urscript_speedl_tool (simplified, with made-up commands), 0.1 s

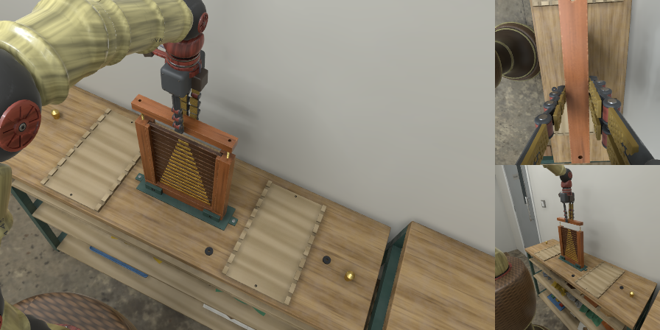R -59 719 589, 0 100 0, 42 0 91, 31. Base. Camera 1103, 10 83 55, 99 -12 0

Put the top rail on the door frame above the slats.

speedl(in_tool([-0.003, -0.001, 0.015, 0.00, 0.00, 0.00]), a=5)
rq_move(255)
set_base([0.000, 0.000, 0.00])
